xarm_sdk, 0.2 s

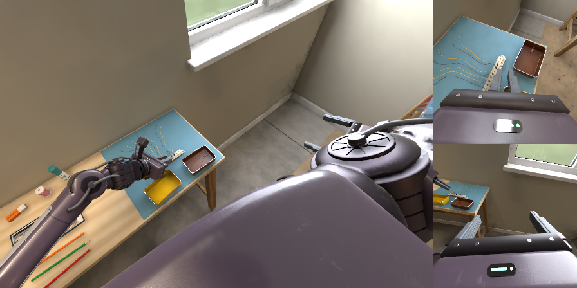R 211 -514 226, 94 15 -32, 23 -95 21, 110. L 491 -89 84, 30 -65 -70, -91 -41 0, 13. Base. Camera 110 -44 689, 45 -32 -83, -58 -81 0
right.set_servo_cartesian([211.1, -513.9, 225.9, 146.6, -67.7, 44.8])
right.set_gripper_position(850)
left.set_servo_cartesian([491.3, -89.2, 84.4, 180.0, -45.7, -65.6])
left.set_gripper_position(101)
base.move(0.0, 0.0, 0.0)

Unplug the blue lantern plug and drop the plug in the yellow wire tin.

right.set_servo_cartesian([211.2, -513.7, 225.9, 146.5, -67.6, 44.9])
left.set_servo_cartesian([502.7, -51.2, 80.6, 180.0, -47.6, -65.9])
